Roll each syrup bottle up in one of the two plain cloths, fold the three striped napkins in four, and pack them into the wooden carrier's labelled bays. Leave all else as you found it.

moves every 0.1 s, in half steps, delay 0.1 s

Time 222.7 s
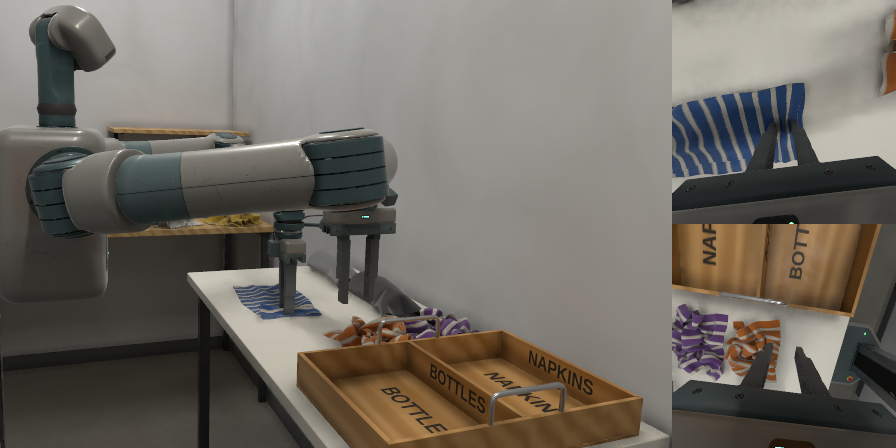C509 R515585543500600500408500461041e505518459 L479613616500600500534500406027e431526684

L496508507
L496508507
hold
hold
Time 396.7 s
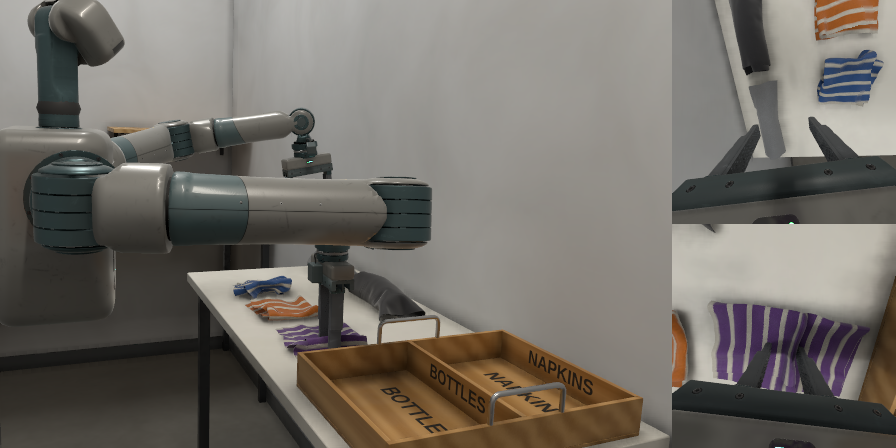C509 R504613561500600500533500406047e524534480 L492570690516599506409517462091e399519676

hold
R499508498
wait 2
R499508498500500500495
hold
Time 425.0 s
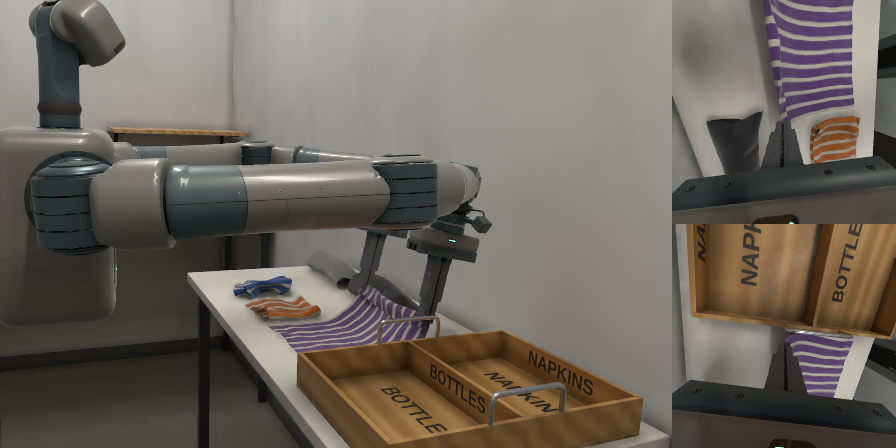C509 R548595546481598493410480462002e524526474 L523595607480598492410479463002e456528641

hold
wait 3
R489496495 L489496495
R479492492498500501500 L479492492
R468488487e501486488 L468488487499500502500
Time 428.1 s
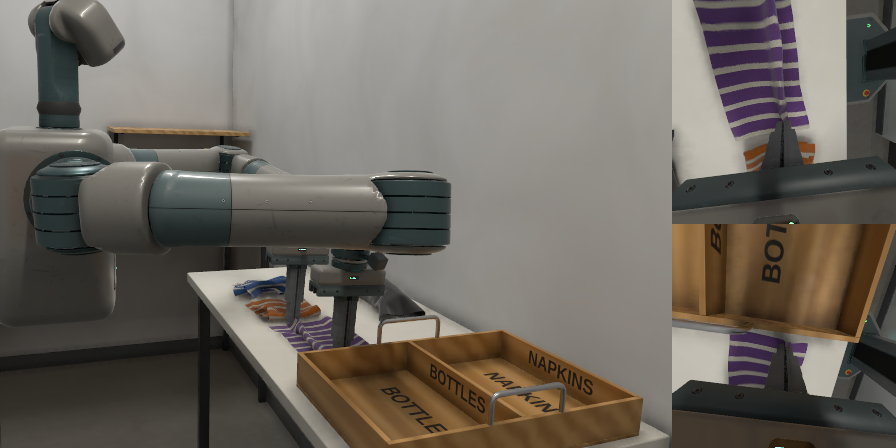C509 R508611531496600498408495461002e525530449 L483611591496600498408495461002e436534660

R493512496
L499502498
hold
hold
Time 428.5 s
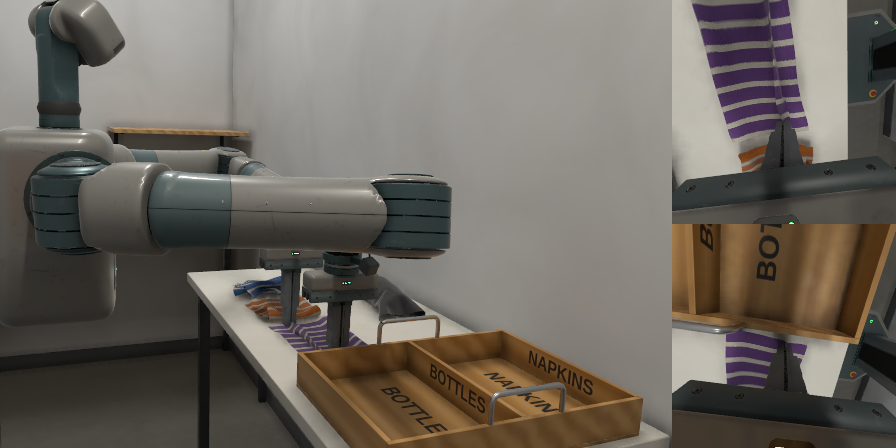C509 R507612530498600499408498462002e524531449 L482613590499600499408499461002e435534660

hold
R500502500
hold
L498502499
hold
L498504499
R498502499
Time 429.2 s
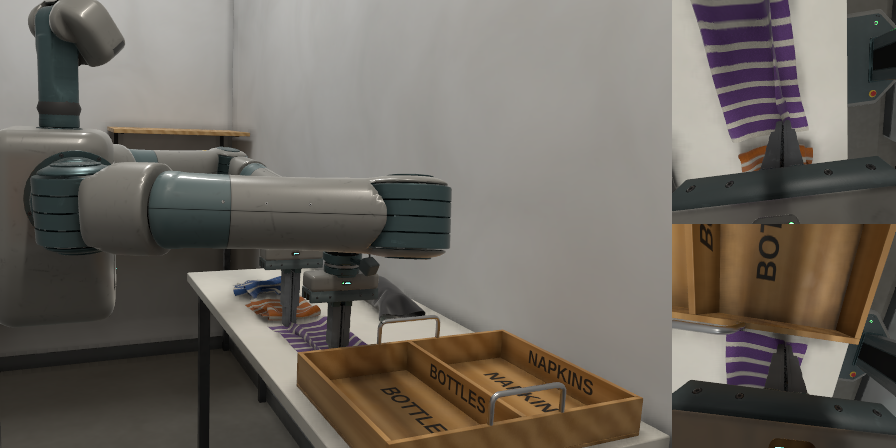C509 R507612530498600499408498462002e524531449 L482613590499600499408499461002e436535660

R498504499
hold
L498502499
L498504499
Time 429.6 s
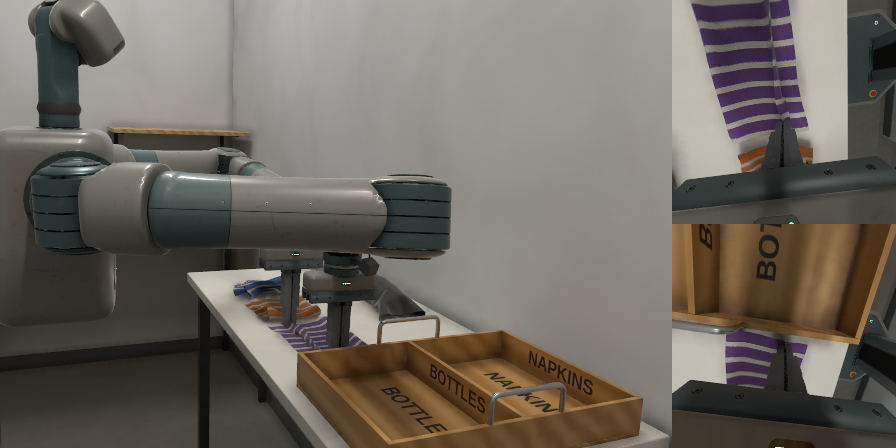C509 R507613530498600499408498462002e524531449 L482613590499600499408499461002e436535660

R497502497501500498511 L496504499500500500511
R491502496 L490502497
R489500495501500498504 L488502497500500500504
R489500495500500500500 L489502495
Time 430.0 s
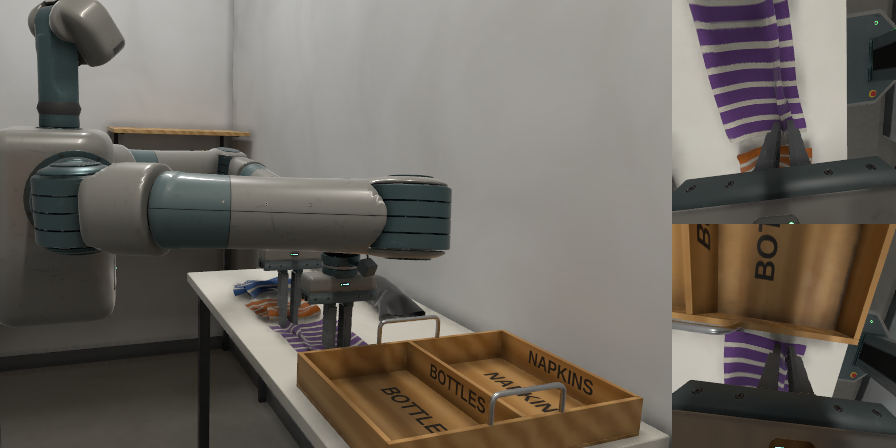C509 R506613530499600500408499461017e524531449 L481613590499600499408499461017e435535660

R493500496500500500504 L491504496500500500504
R493502496 L491504496
hold
hold
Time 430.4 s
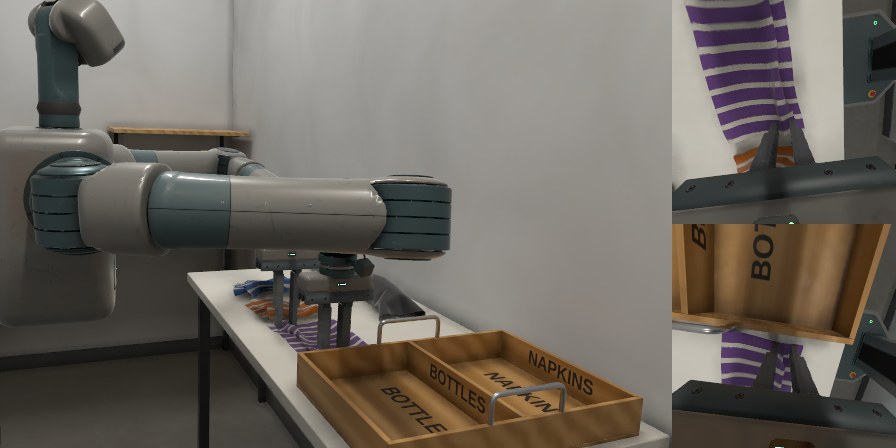C509 R505613529499600500408499462021e524531448 L480613589499600499408499461021e435535660

hold
R498502499
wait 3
R498502499
R498504499
hold
R496504499500500500504 L496504499500500500504
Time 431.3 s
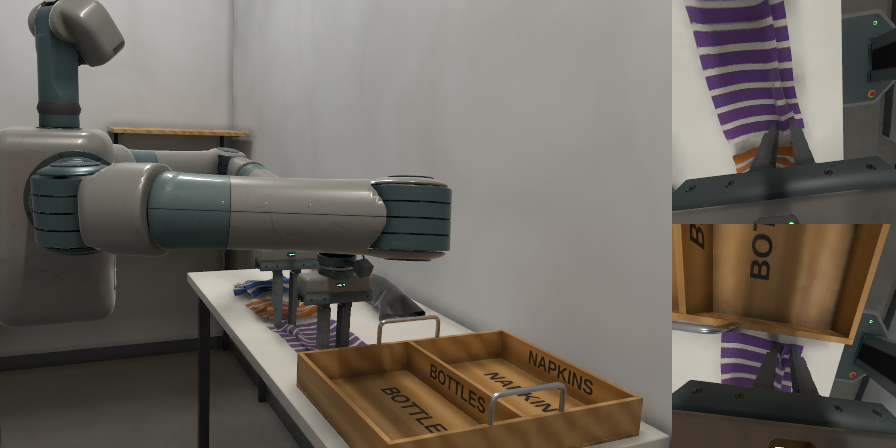C509 R505613529499600500408499461021e524531448 L480613589499600499408499461021e435535661

hold
R494504498500500500504 L494504498500500500504
R492504498 L494504498
R493504496500500500504 L492504498500500500504
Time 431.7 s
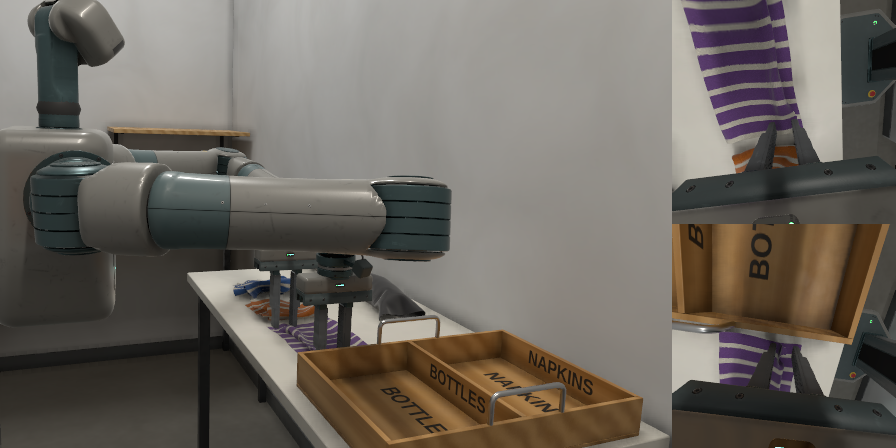C509 R504613529499600500408499461029e524531448 L479613589499600499408499461029e435535661

R493504496 L492504498
R493504496499500502504 L493504496500500500504
R493504496 L493504496
R493504496499500502504 L493504496500500500504
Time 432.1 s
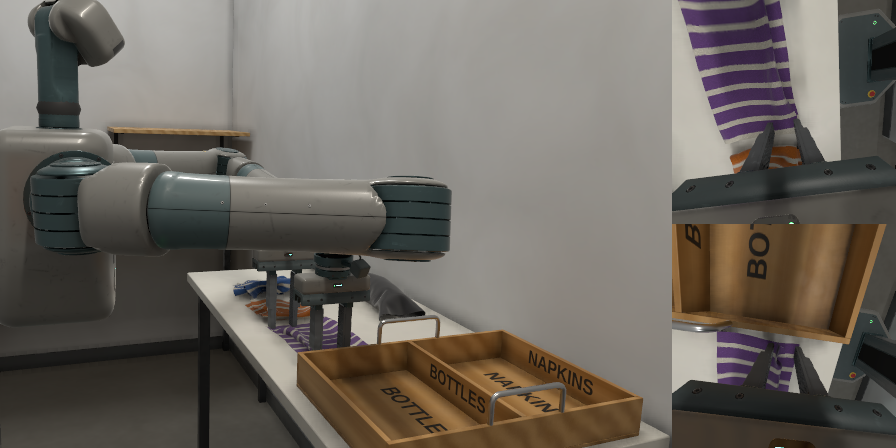C509 R503613529499600500408499461037e524531448 L478613589500600499408499461037e435535661

R491504496 L492504498
R493504496498500499497 L494504498
hold
R496504499
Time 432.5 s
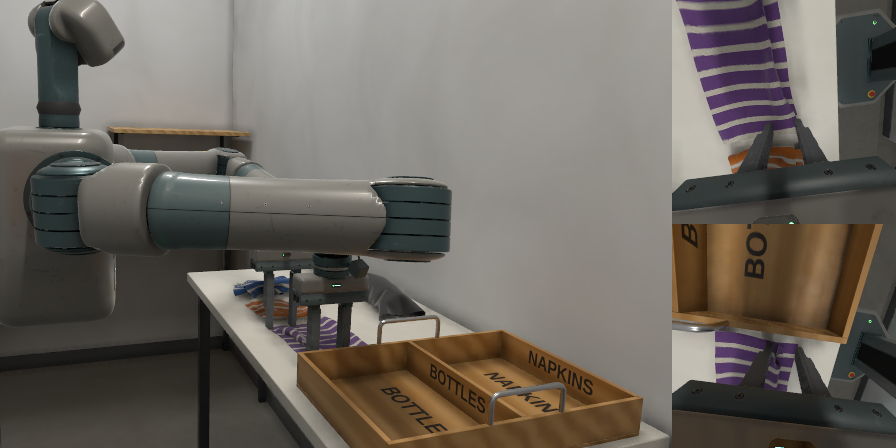C509 R502613528499600500408499461039e524531448 L477613588500600500408500461041e435535661

hold
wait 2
R496504499499500502503
hold
hold
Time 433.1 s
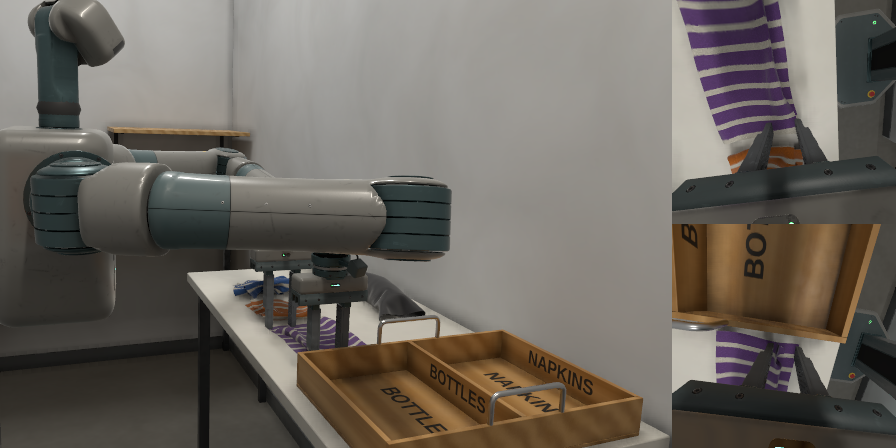C509 R502613528499600499408499461040e524531448 L477613588500600500408500461041e435535661

R498504499500500500497
hold
hold
hold
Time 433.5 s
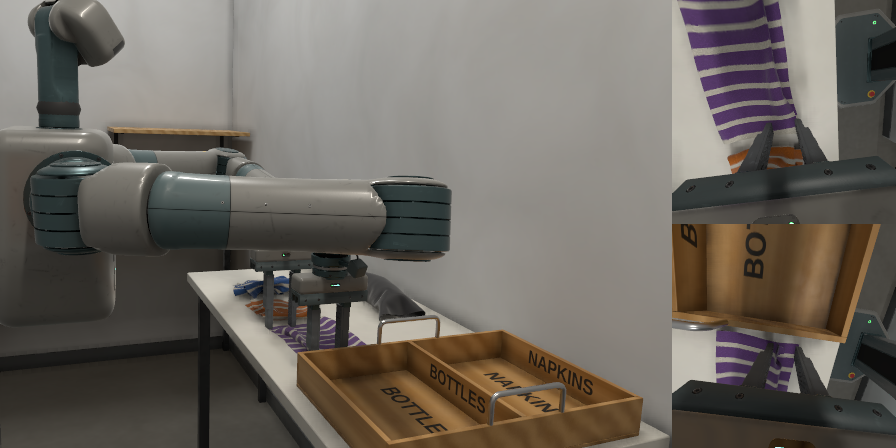C509 R502613528499600499408499461039e524531448 L477613588500600500408500461041e435535661

R498498499
R498490499502500501497
R500482500502500501496
R502478501502500499490
R508476502501500498489
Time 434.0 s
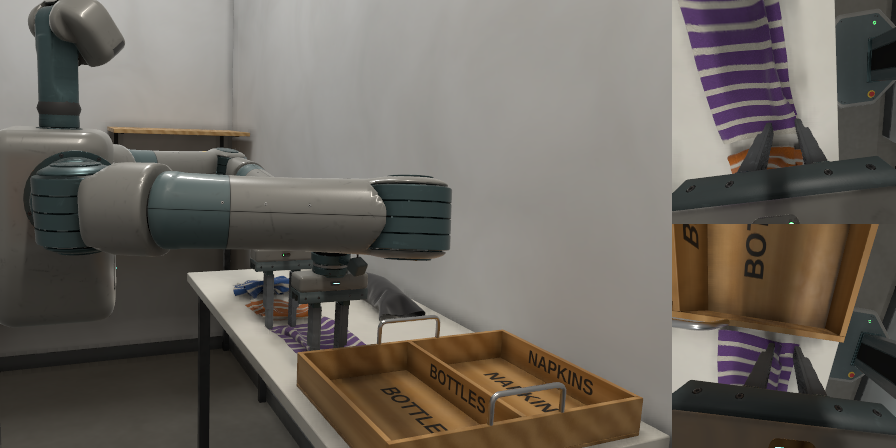C509 R502612528499600500408499461035e524531448 L477613588500600500408499461041e435535661

R511476505500500500490
R513482507
R511494507500500500497
R509510504
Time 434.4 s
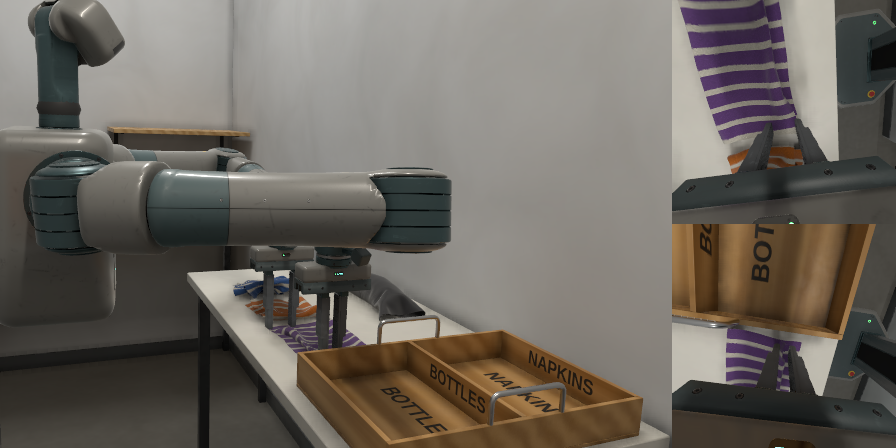C509 R504607529499600500408499461013e524528448 L477613588500600500408500461041e435535661

R505522503
R502528501
R500526500
R500522500
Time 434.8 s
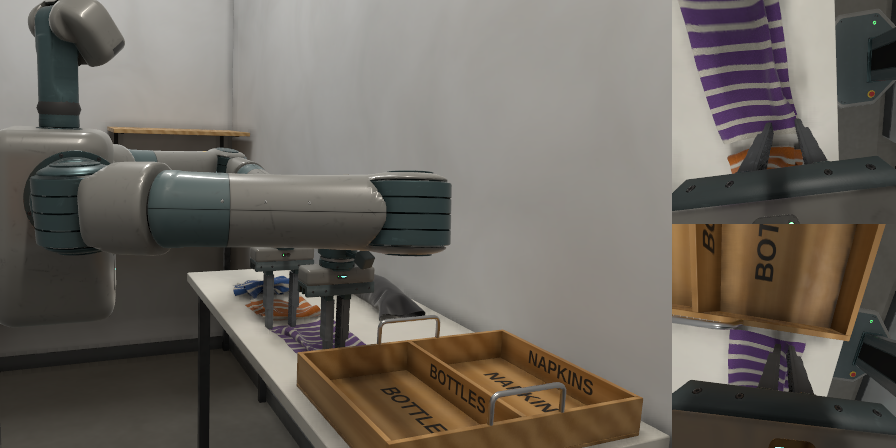C509 R505610530500600500408500461013e524530448 L477613588500600500408500461041e435535661

R500516500
R498512499
hold
hold
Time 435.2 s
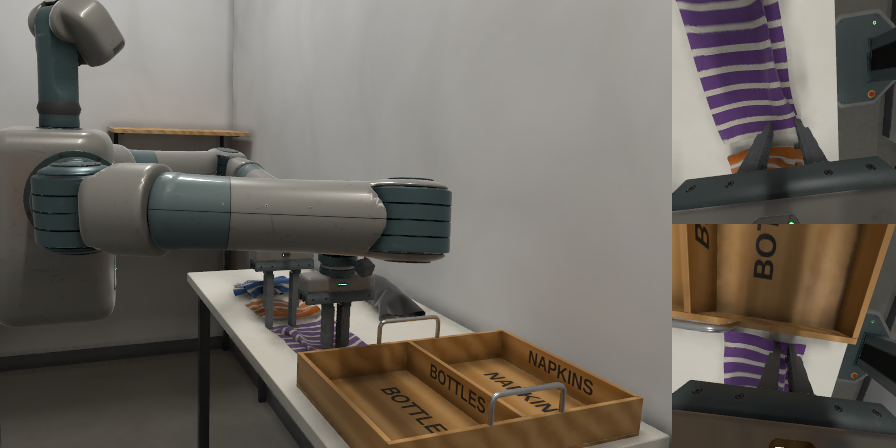C509 R505613530500600500408500461013e524532448 L477613588500600500408500461041e435535661

L498504499
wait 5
R498506499
hold
hold
hold
hold
R496504499500500500504
R494506498
R495506497500500500507
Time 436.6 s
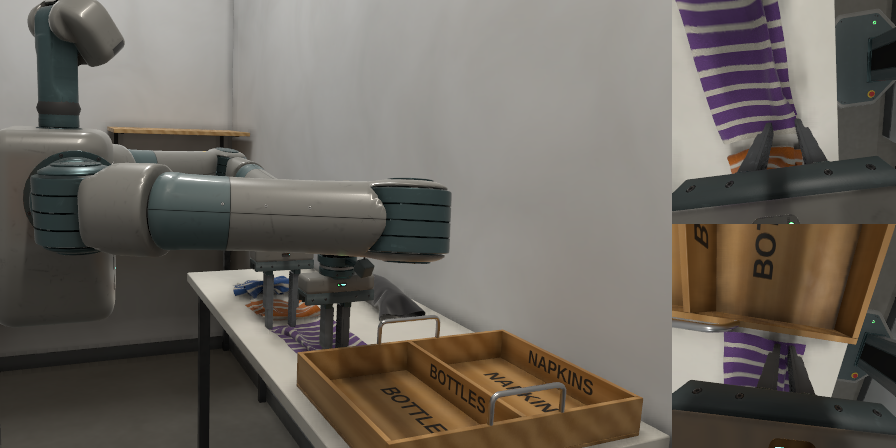C509 R505613530500600500408500461017e524532448 L477613588500600500408500461041e435535661

R493504496
R493504496499500502503
R493506494
R493506494500500500504
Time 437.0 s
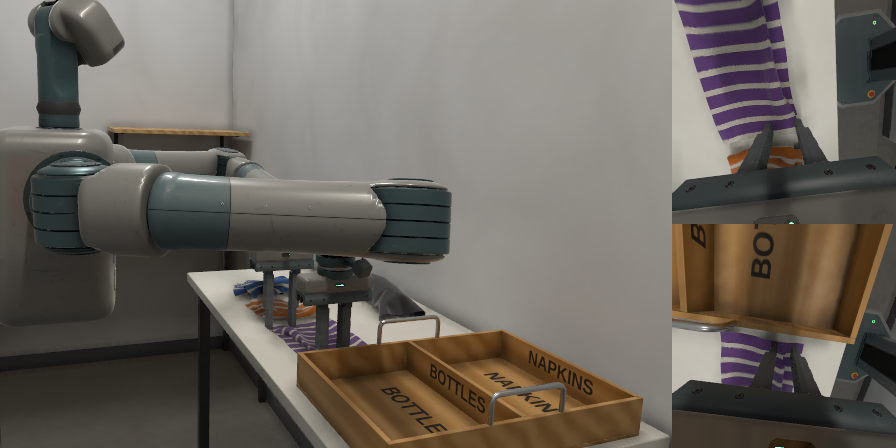C509 R505613529500600500408500461025e524532448 L477613588500600500408500461041e435535661

R491506494
R494506492500500500504
R494506492
R494506492499500502504
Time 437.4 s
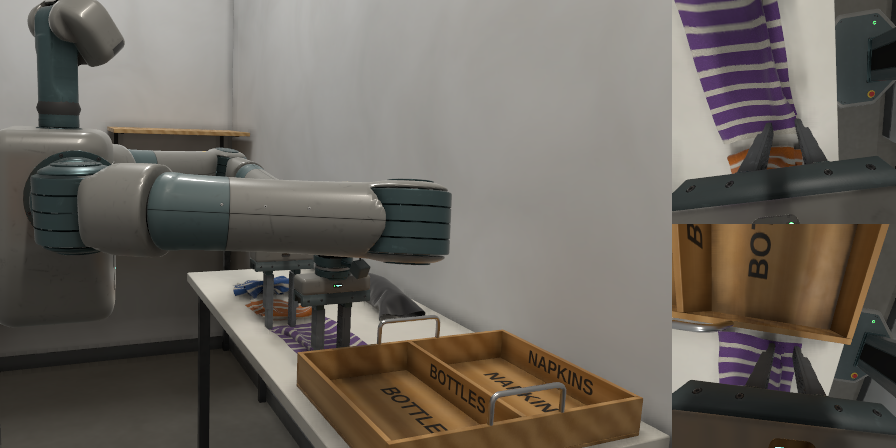C509 R504613529500600501408501461033e524532447 L477613588500600499408500461041e435535661

R494506490
R494506490498502501504
R494506490
R494506490498500499503
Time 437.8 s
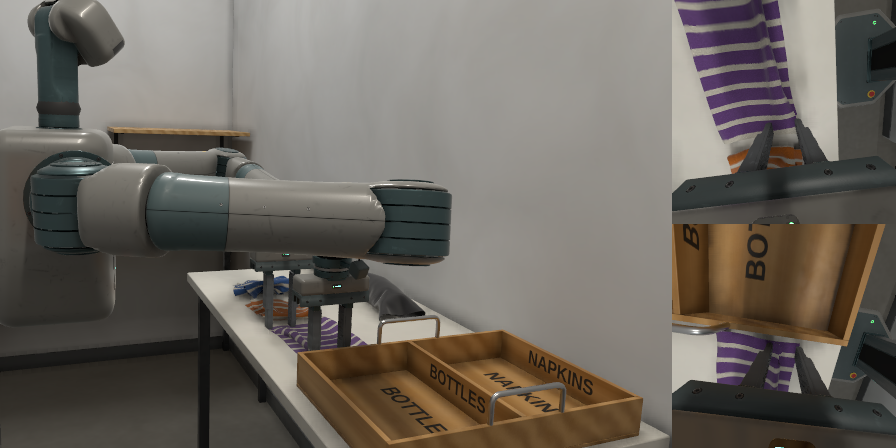C509 R503613528500600501408500461041e524532447 L477613588500600499408500461041e435535661

R497506489
R497506489499500502500
R498506491
hold
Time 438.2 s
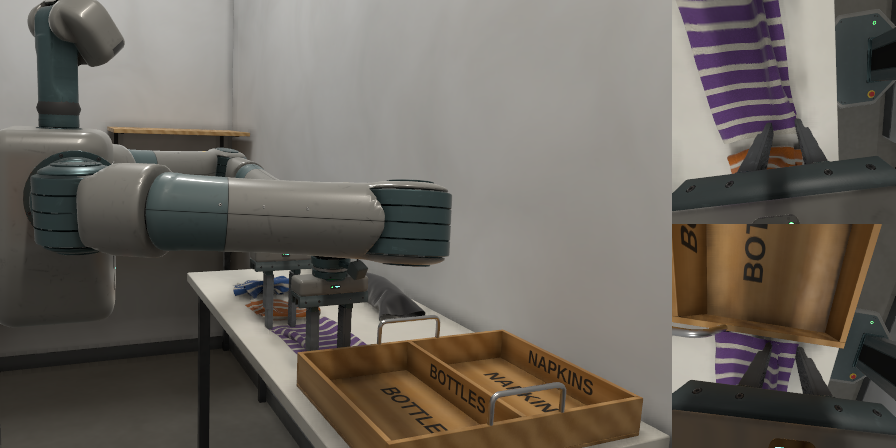C509 R503613527500600501408500461044e524532445 L477613588500600499408500461041e435535661

hold
R499498496
R501490496498502499503
R502484499
R503482503499500498505
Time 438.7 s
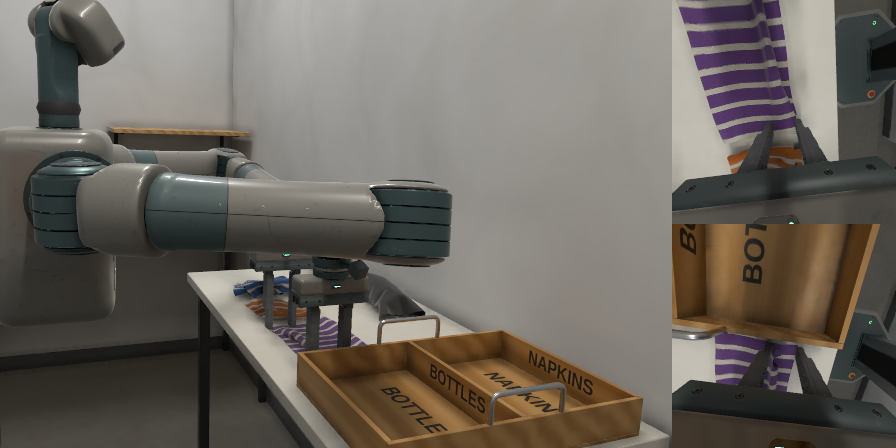C509 R503612526500600500408500462047e524531445 L477613588500600499408499461041e435535661

R509486506
R514492508
R516496508
R513500507
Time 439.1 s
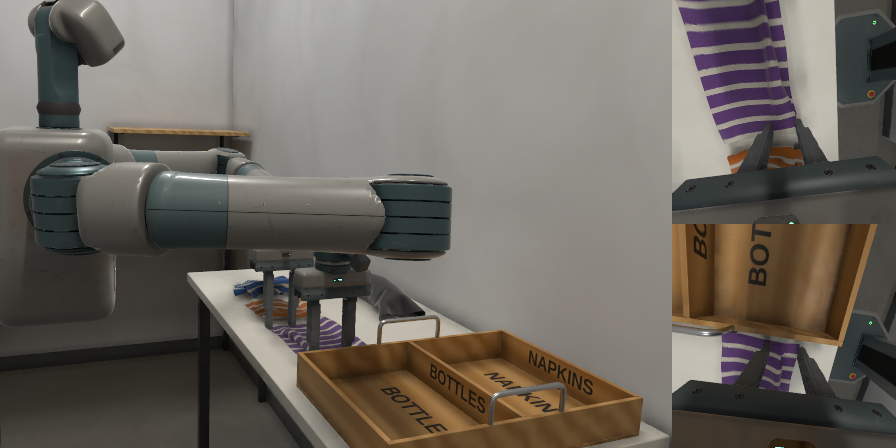C509 R505610527501600500408500462050e524530446 L477613588500600499408499461041e435535661

R507508506
R501516502500500500503
R500520500
R498518499
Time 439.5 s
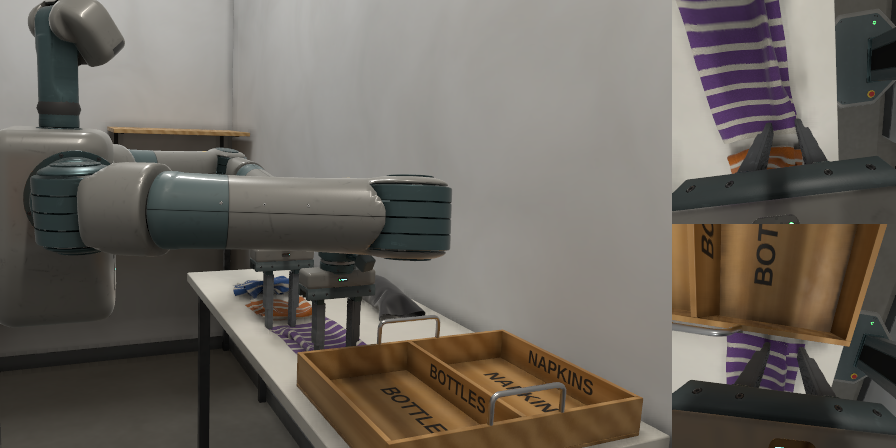C509 R506611528501600500408500461053e524531447 L477613588500600499408499461041e435535661

R498512499
hold
hold
R498502499500500500497
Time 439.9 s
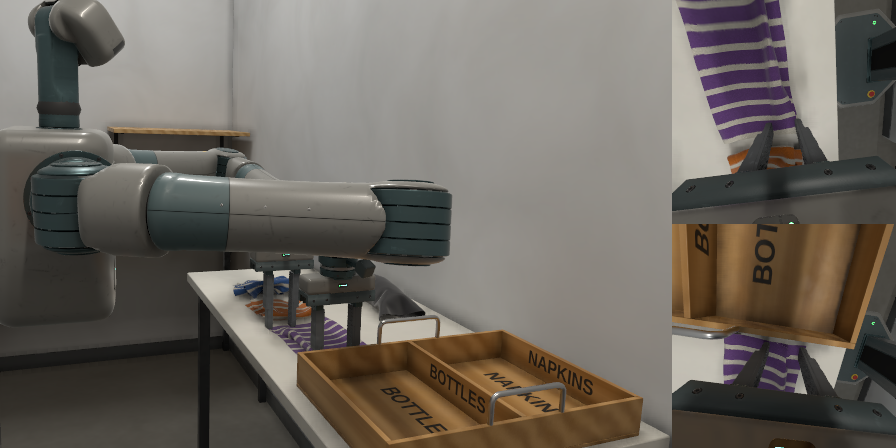C509 R506613528500600500408500461053e524532447 L477613588500600499408499461041e435535661

R498502499500500500496
hold
R500502500500500500503
hold
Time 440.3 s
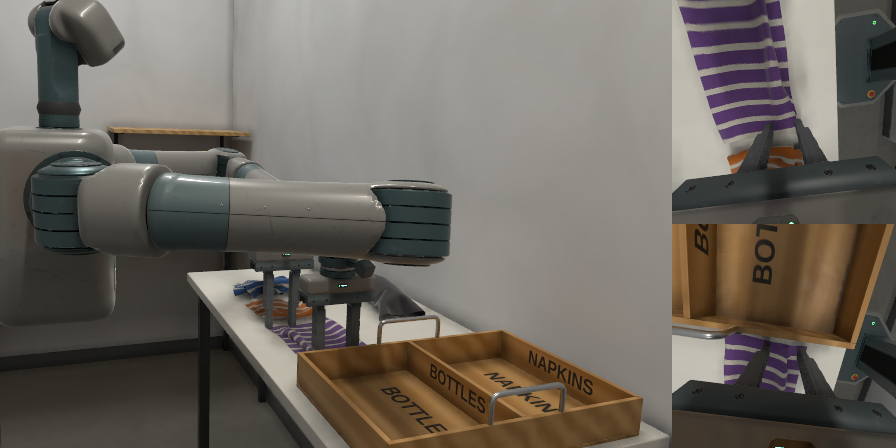C509 R506613528500600500408500461050e524532447 L477613588500600499408499461041e435535661

hold
hold
R498502499
R498504499
R498506499
hold
R498506499
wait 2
R498508499
R500506500500500500504
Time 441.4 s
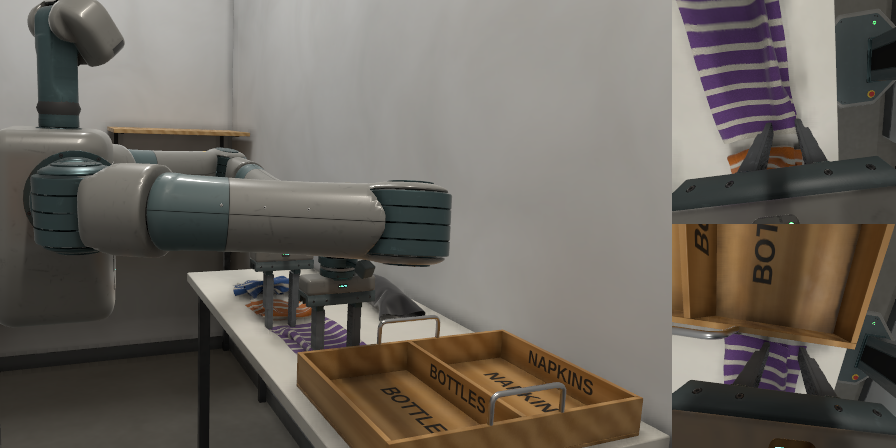C509 R506613528501600500408501462052e524533447 L477613588500600500408500461041e435535661

hold
R502506501500500500505
R504506501
R506506502500500500504
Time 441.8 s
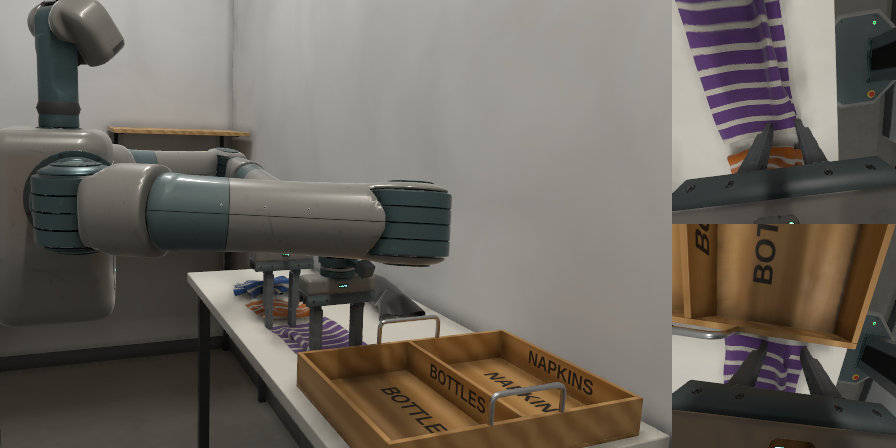C509 R506613528501600500408501462061e524533447 L477613588500600499408500461041e435535661

R506506502
R506506502500500500504
hold
R504506501500500500505
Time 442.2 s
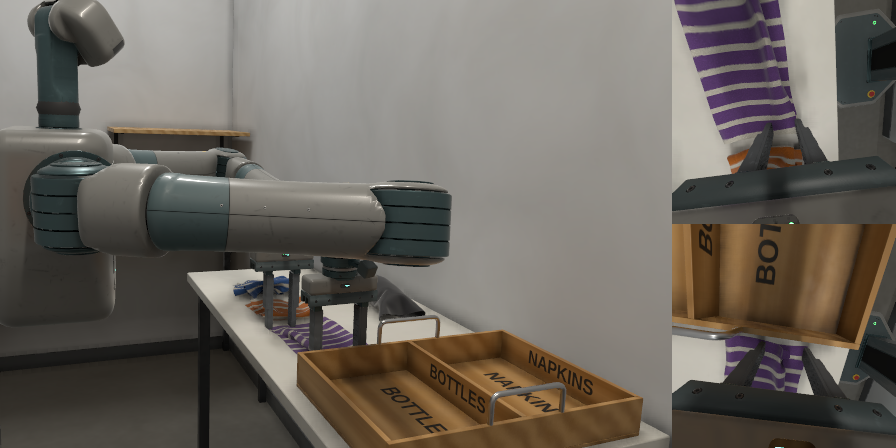C509 R507613529501600500408501462068e524533447 L477613588500600499408500461041e435535661

R506506502
hold
hold
hold
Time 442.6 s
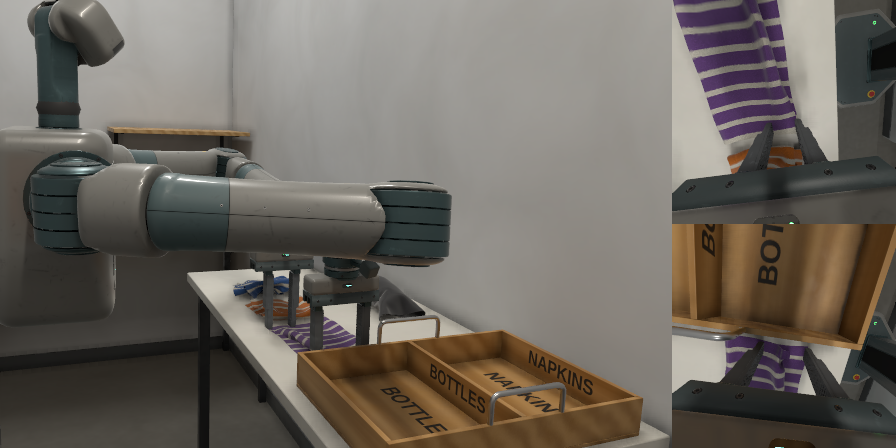C509 R508613529501600500408501462073e524533447 L477613588500600499408500461041e435535661

R500506500
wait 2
R500498500
R498490499499500502497
R498482499
R499474502499500502490
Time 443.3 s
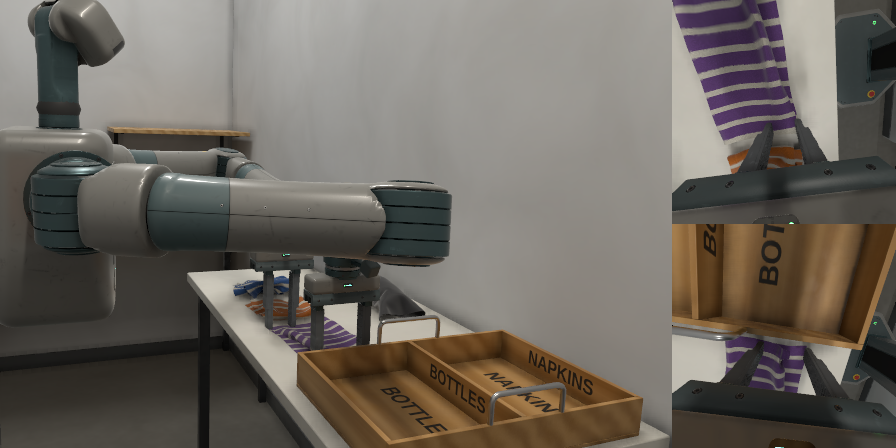C509 R508613529500600500408500462073e524532447 L477613588500600499408499461041e435535661

R501470504500500500472
R504472509500500500460
R504482509
R504496509500500500496
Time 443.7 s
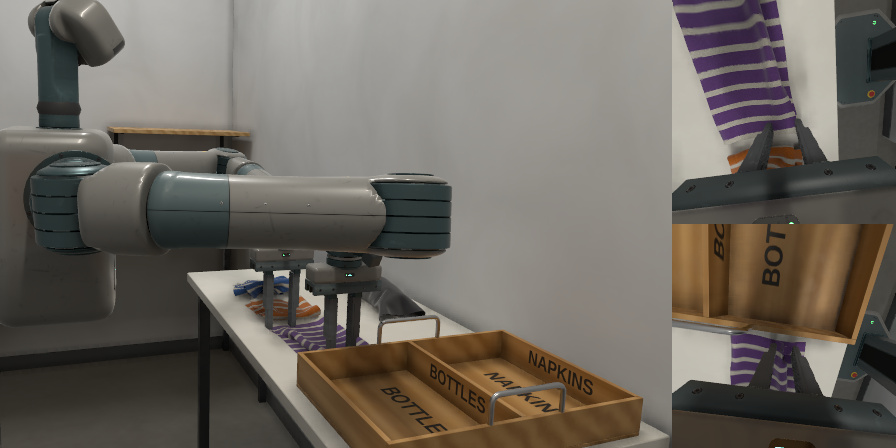C509 R509608530500600500408500462023e524529448 L477613588500600499408499461041e435535661

R503508505
R499518502
R500524500
R498526499
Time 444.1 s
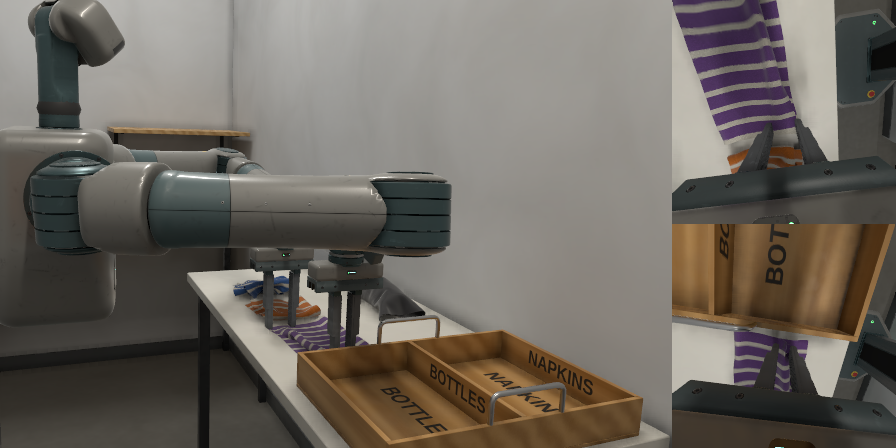C509 R509608531500600500408499462019e524530449 L477613588500600499408499461041e435535661

R498526499
R498522499
hold
hold
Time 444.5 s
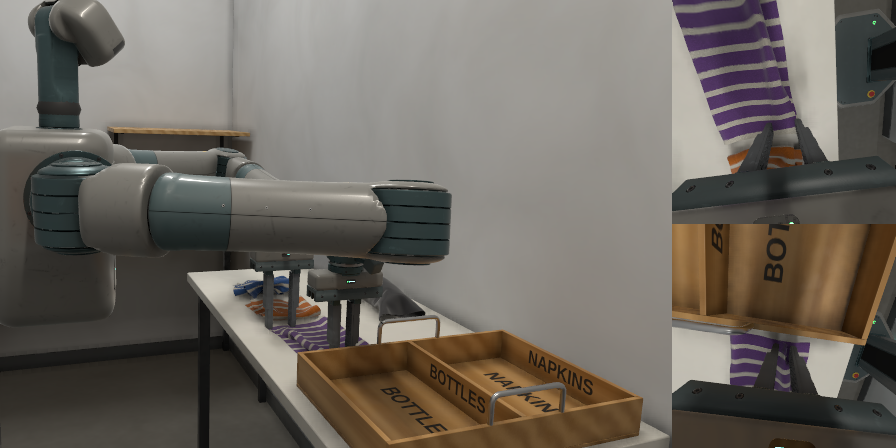C509 R509612531500600500408499462019e525533449 L477613588500600499408499461041e435535661

hold
R498502499
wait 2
R498502499500500500493
R496502499501500498490
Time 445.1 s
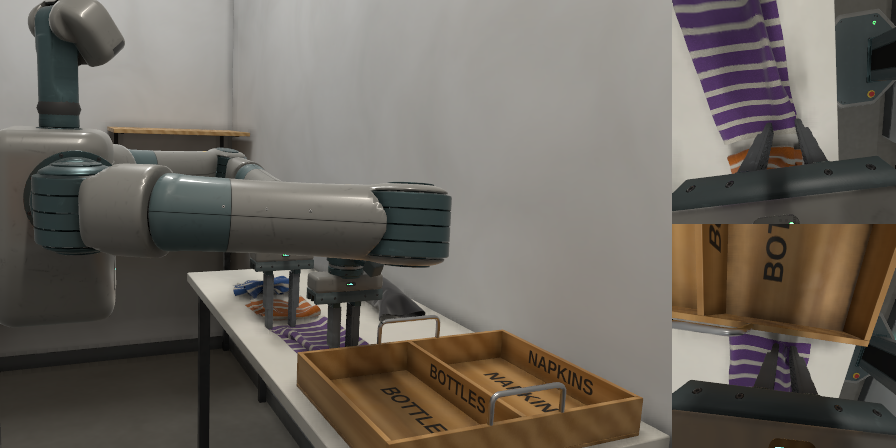C509 R509613531500600500408500462012e525533449 L477613588500600499408499461041e435535661

R496502499501500498494
hold
R499500498500502500495
hold
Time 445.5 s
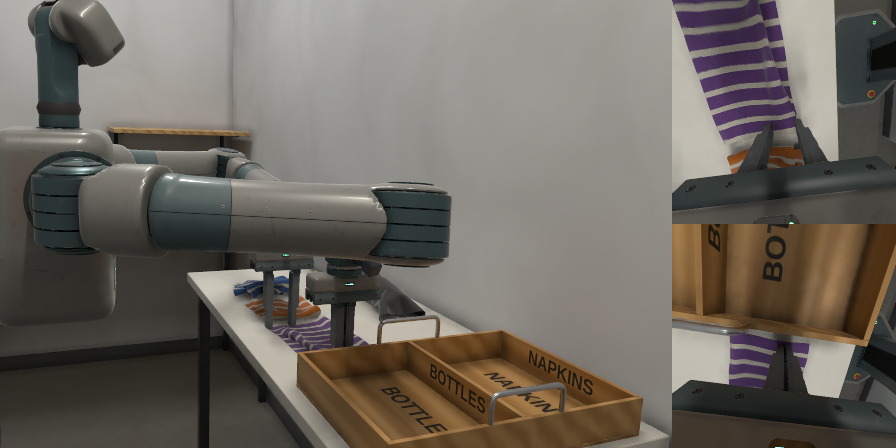C509 R509613531500600500408500462002e525533449 L477613588500600499408499461041e435535661

R498502499
hold
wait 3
R498494499499498502500
R496488499499498504500
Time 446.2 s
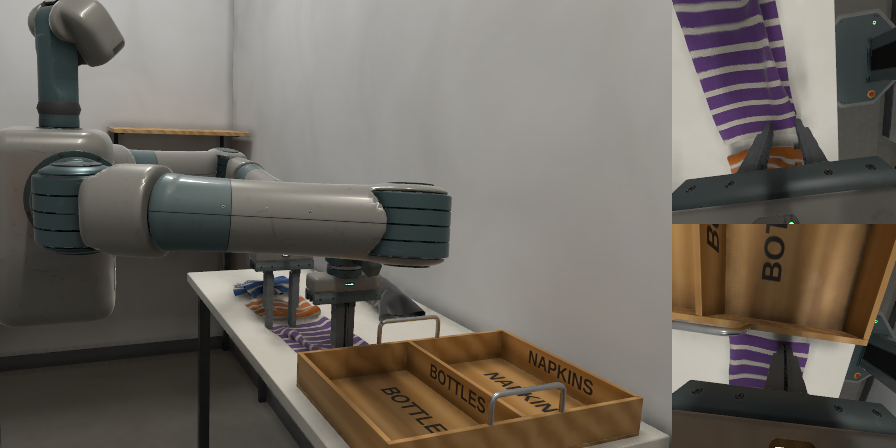C509 R509613531500600500407500462002e525533449 L477613588500600499408499461041e435535661

R495480497498500506500
R493476496498500508500
R489474493497500510500
R489476495496498509500
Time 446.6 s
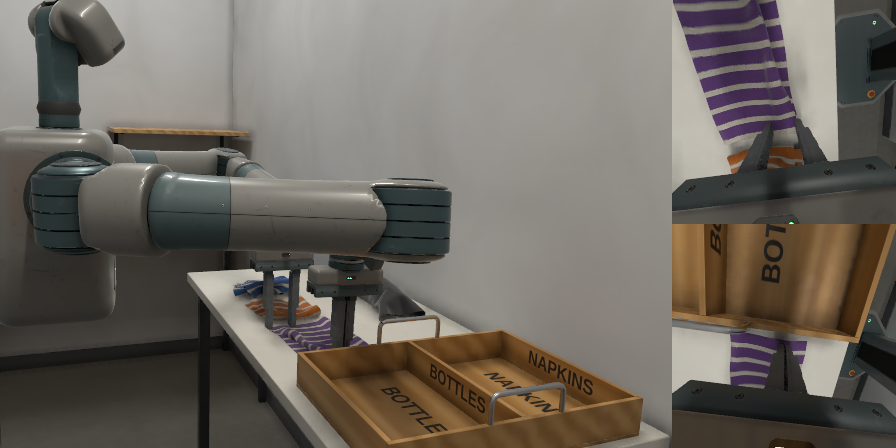C509 R508609530496600499408496462002e524531448 L477613588500600499408499461041e435535661

R487478493495500511500
R486480492495500511500
R484480490495500511500e499486502
R482480489495500511500
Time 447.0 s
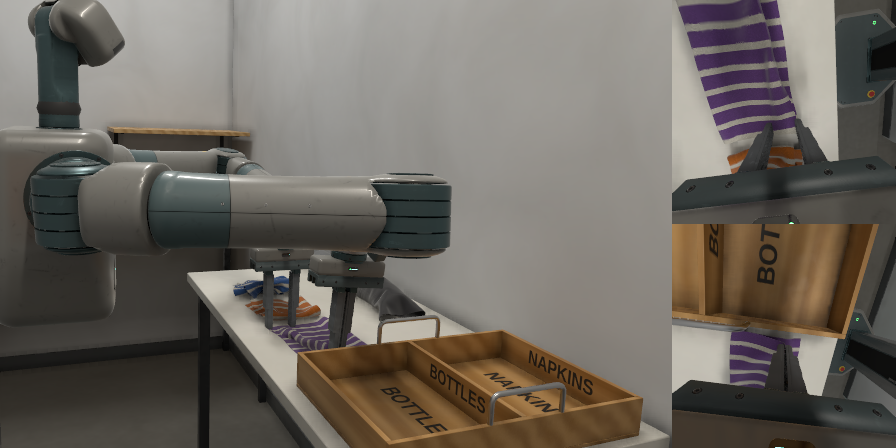C509 R506605529489599496408489462002e524530448 L477613588500600499408499461041e435535661

R480480489495500511500
R478484488494500513500
R480488489495500511500
R484490492497500510500
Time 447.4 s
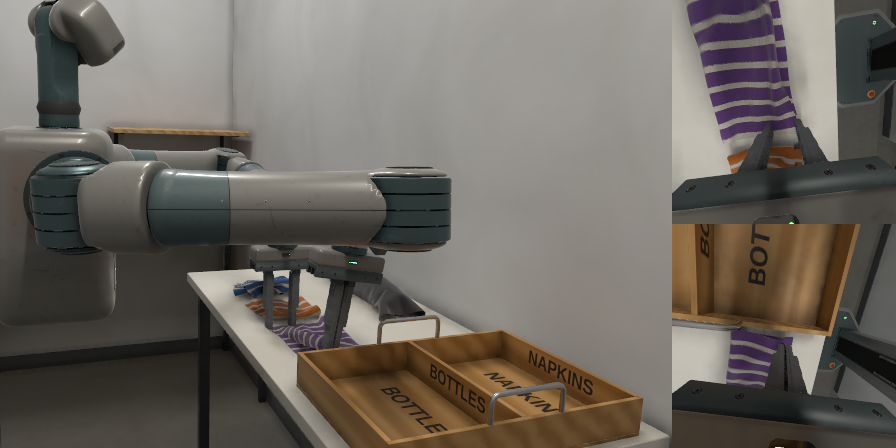C509 R503602527483598493409481462002e524528448 L477613588500600499408499461041e435535661

hold
hold
hold
hold
hold
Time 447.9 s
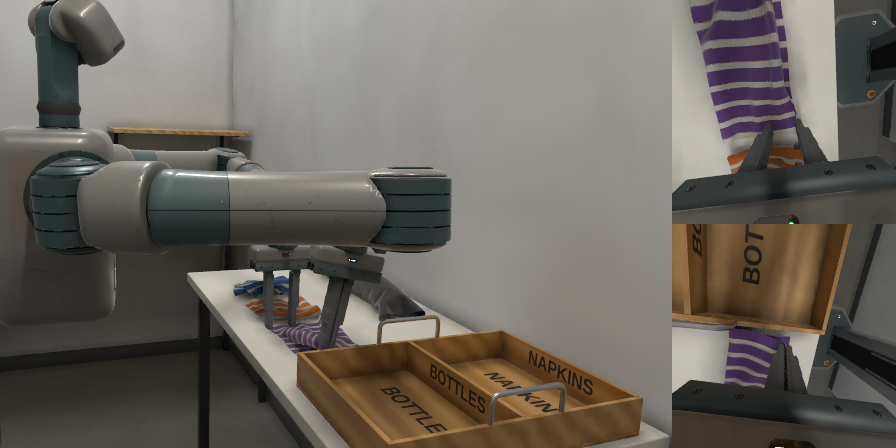C509 R502601527480598493410479462002e524528448 L477613588500600499408499462041e435535661

R491502496
R484502492498500499500
R474504487498500501500
R471506486
R471508484497500503500
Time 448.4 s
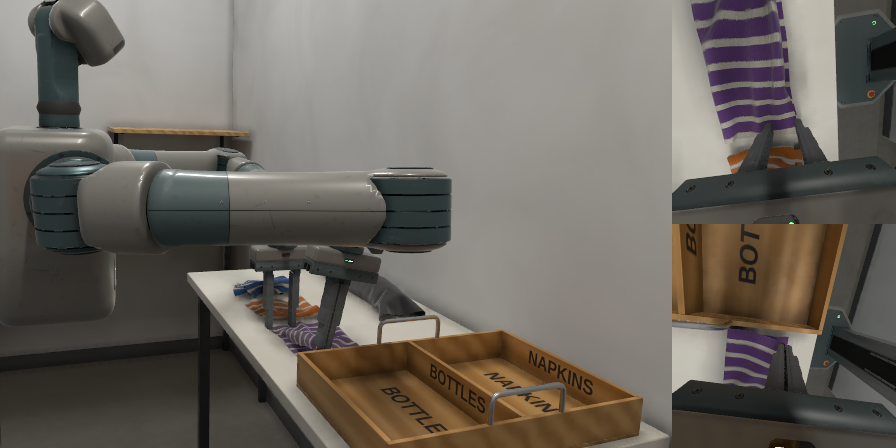C509 R499602526480598492410479462002e524528447 L477613588500600499408499462041e435535661

R475510485497500503500
R484514490
R491518494498500499500
R499524496502500494500
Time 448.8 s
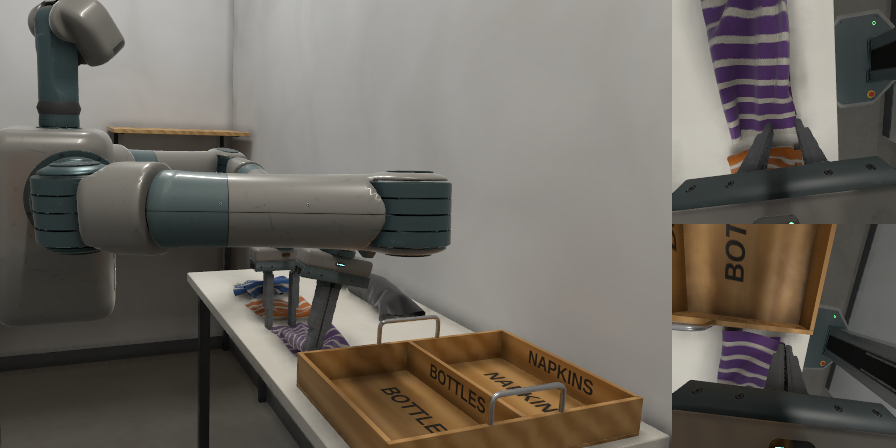C509 R495603524479597491410477463002e524529447 L477613588500600499408499462041e435535661

R505530497503500490500
R509532498506500487500
R514532502506500485500
R519528505507500483500
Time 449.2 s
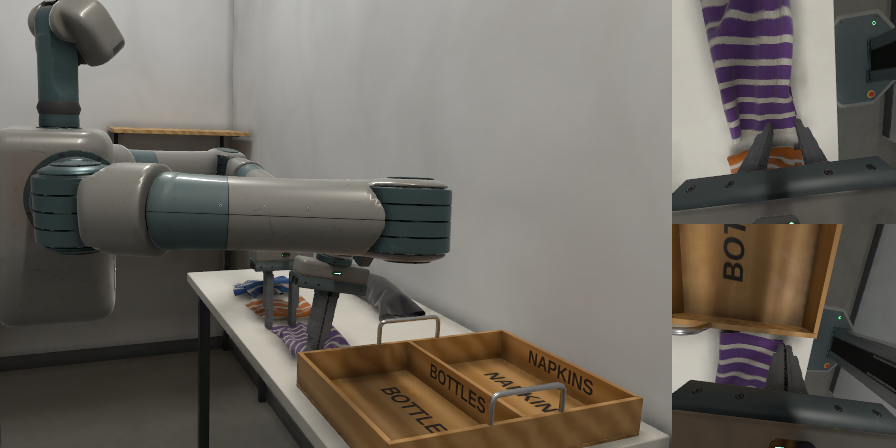C509 R496608524484598493409483462002e524532446 L477613588500600499408499462041e435535661

R523524508507500481500e500498500
R524518511507500481500
R522514510507498483500
R519510507506498487500
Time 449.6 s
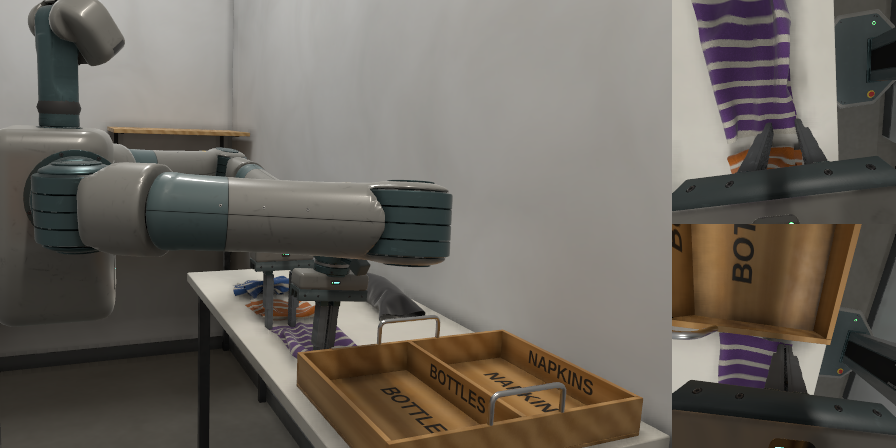C509 R500612525494600497408494462002e524532446 L477613588500600499408499462041e435535661

R517508507505500489500
hold
hold
R501502502501500498500
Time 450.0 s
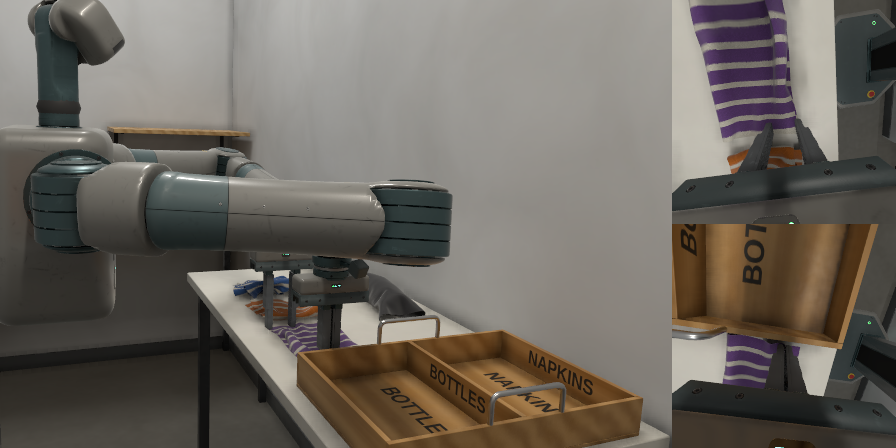C509 R503613526500600500408500462002e524532445 L477613588500600499408499462041e435535661

hold
hold
R498500499
hold
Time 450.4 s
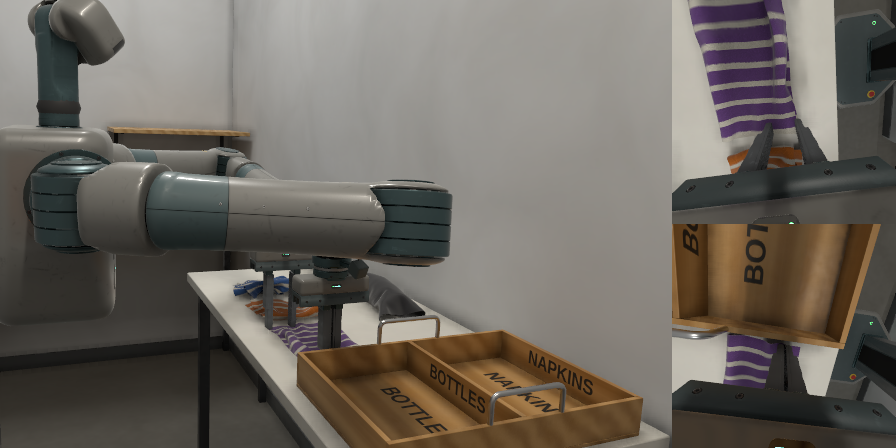C509 R503613526500600500408500461002e524532446 L477613588500600499408499461041e435535661

R498502499
R498504499
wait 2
R498504499
R498504499500500500511
R495504497
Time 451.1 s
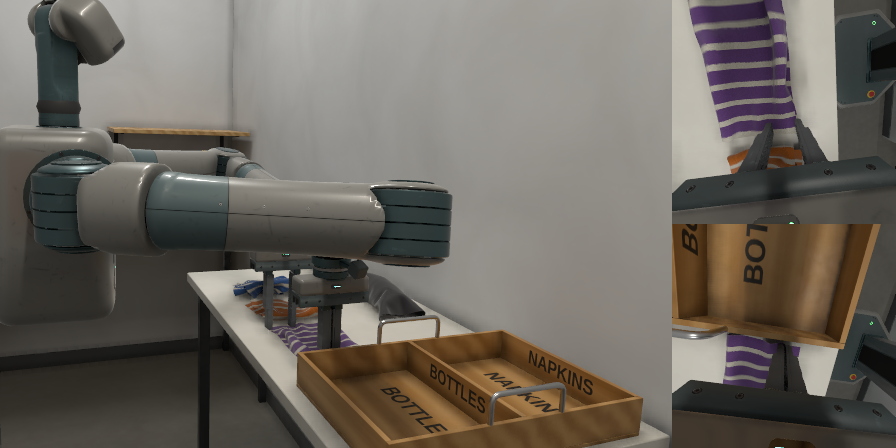C509 R503613526501600500408500461002e524532446 L477613588500600499408499461041e435535661

R495504497500500500508
R495504497
R494504498500500500505
R496504499
